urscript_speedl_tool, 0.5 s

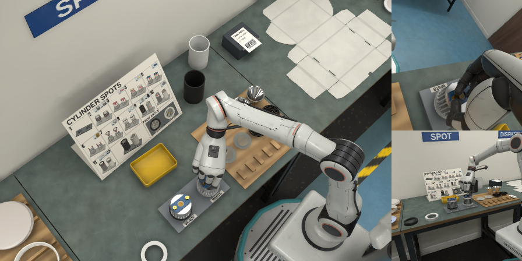R 128 1480 565, -1 100 0, -15 0 -99, 0, tips 24 51 155, 26 82 158, 9 62 105, -14 57 94, -30 56 84. Base. Camera 1566, 4 89 45, 100 -4 0

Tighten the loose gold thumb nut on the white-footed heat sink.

speedl(in_tool([0.000, 0.000, 0.000, 0.00, 0.00, 0.00]), a=5)
rq_move(255)
set_thumb([0.002, 0.015, -0.008])
set_index([0.001, -0.007, -0.009])
set_middle([0.000, 0.000, -0.014])
set_ring([0.000, 0.000, -0.011])
set_little([0.002, 0.002, -0.010])
set_base([0.000, 0.000, 0.000])
